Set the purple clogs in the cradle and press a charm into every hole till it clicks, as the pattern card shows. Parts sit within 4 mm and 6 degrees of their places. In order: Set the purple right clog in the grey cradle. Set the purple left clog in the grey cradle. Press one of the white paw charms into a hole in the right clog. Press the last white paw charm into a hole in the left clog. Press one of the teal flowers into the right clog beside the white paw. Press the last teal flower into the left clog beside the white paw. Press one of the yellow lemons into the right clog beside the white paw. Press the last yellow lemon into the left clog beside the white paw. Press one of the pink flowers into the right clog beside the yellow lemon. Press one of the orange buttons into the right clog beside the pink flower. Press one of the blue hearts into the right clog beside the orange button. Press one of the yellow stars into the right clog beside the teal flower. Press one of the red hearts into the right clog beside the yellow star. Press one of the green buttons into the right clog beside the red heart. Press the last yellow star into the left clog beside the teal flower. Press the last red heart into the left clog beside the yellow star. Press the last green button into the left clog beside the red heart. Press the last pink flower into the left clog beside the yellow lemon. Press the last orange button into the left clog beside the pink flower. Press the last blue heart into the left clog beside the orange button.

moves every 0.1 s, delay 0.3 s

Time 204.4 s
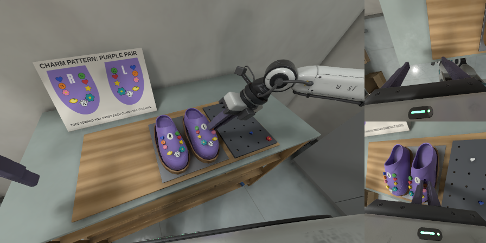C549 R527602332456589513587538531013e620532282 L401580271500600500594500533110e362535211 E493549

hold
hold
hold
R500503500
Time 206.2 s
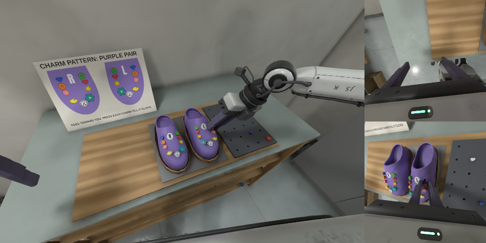C549 R527603332456589512587538531021e619533283 L401580271500600500594500533110e362535211 E493549

R544508507497499488500e503495496
R549513509496499487500e501494498
R551516510496498486500
R550517509497498485500
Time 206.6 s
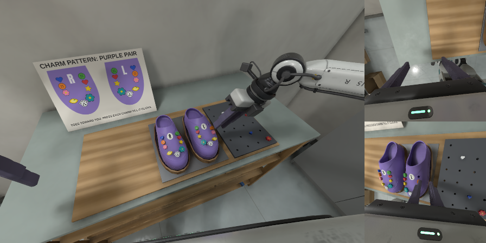C549 R537602333463592511590532531024e621532280 L401580271500600500594500533110e362535211 E493549

R548518509497499486500
R545519509497499487500
R535518507497499489500
R523516504498500492500
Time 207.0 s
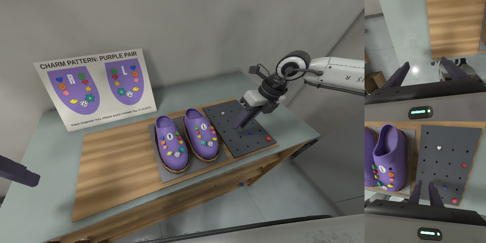C549 R559608337483598505594515532024e621531279 L401581271500600500594500533110e362535211 E493549

R511510503499500495500
R503505501
hold
hold
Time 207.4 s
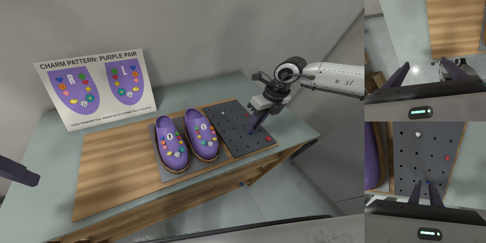C549 R574616340498600500595502532024e620533281 L401581271500600500594500533110e362535211 E493549

R500500500
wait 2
R500505500
R500511500
R501512500
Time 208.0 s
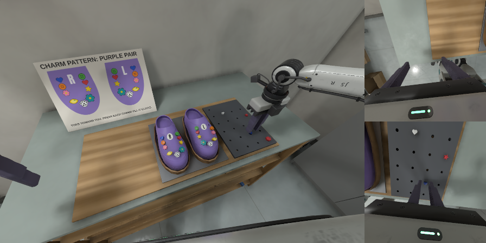C549 R575618340500600500595500532024e620533282 L401581271500600500594500533110e362535211 E493549

R501510501
hold
hold
R499500500
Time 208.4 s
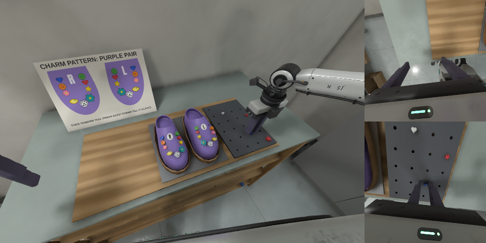C549 R575622340500600500595500532024e619534283 L401581271500600500594500533110e362535211 E493549

R500500500501500500475
hold
hold
hold
